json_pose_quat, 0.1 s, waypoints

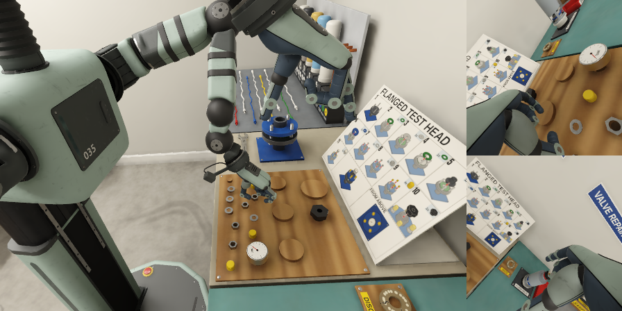R 508 -105 427, -1 0 -100, 100 1 -1, 61, tips 13 -11 103, 13 89 104, 5 37 62, -9 34 56. L 437 102 54, 3 -1 -100, -97 23 -3, 22, tips 14 -15 90, 14 -63 91, 5 -37 62, -8 -34 55. Base. Camera 464 -390 573, -14 79 -59, 99 13 -6
{"right": {"position": [0.508, -0.105, 0.427], "rotation": [0.001, -0.705, -0.709, 0.004], "gripper": 0.061, "thumb": [0.013, -0.011, 0.103], "index": [0.013, 0.089, 0.104], "middle": [0.005, 0.037, 0.062], "ring": [-0.009, 0.034, 0.056]}, "left": {"position": [0.437, 0.102, 0.054], "rotation": [0.007, -0.619, 0.785, -0.015], "gripper": 0.022, "thumb": [0.014, -0.015, 0.090], "index": [0.014, -0.063, 0.091], "middle": [0.005, -0.037, 0.062], "ring": [-0.008, -0.034, 0.055]}, "base": [0.000, 0.000, 0.000]}

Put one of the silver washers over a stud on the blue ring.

{"right": {"position": [0.509, -0.105, 0.427], "gripper": 0.060, "index": [0.013, 0.088, 0.104], "middle": [0.005, 0.036, 0.063], "ring": [-0.008, 0.034, 0.056]}, "left": {"position": [0.425, 0.093, 0.044], "rotation": [0.007, -0.612, 0.791, -0.014], "gripper": 0.015, "thumb": [0.013, -0.018, 0.090], "index": [0.014, -0.060, 0.090], "middle": [0.005, -0.037, 0.061], "ring": [-0.008, -0.034, 0.054]}, "base": [0.000, 0.000, -0.001]}
